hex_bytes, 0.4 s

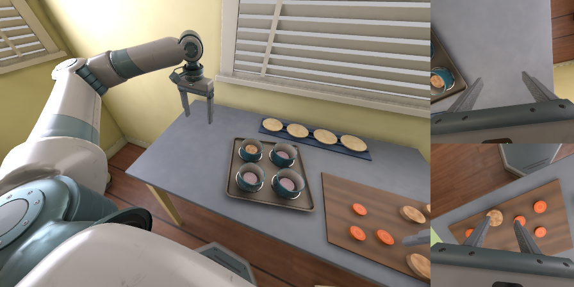R 516 438 36, -1 100 0, -58 -1 82, 62. L -72 375 506, 1 100 0, -89 0 45, 103. Base. Camera 503, 0 73 68, 100 0 0

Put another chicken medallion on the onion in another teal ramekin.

7E976B85B80080080083580080080080080080032C800800800
